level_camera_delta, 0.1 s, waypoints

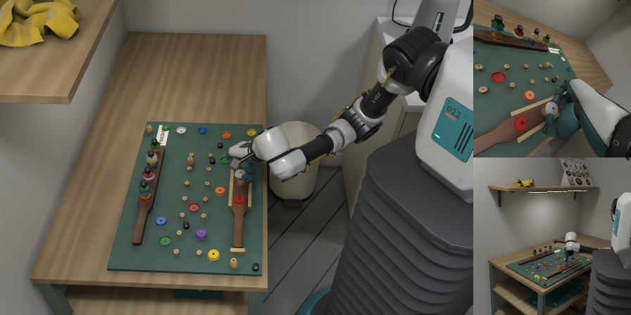R 13 966 888, 0 100 0, -61 0 79, 15, tips 17 26 107, 17 67 108, 6 45 64, -10 41 57, -22 41 52. Base. Camera 1048, 0 71 70, 100 0 0

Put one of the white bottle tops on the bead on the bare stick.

R500501501500500500485t500503499i501495498m500500500r500500500l500500500 B500500500
